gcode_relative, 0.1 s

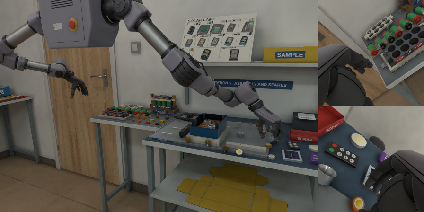R 312 -745 62, 0 0 -100, 2 -100 0, 38, tips 15 21 124, 23 73 125, 5 73 125, -11 40 66, -27 37 59. L 275 360 178, 0 0 -100, -100 0 0, 96, tips 15 12 123, 26 -105 124, 5 -106 125, -16 -106 122, -40 -102 103. Base. Camera -781 -814 451, 85 48 -23, 49 -87 -3

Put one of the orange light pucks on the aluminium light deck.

T1 G91 G1 X0.0 Y-0.4 Z-8.4 A-0.1 B-0.2 C0.0 S37.5
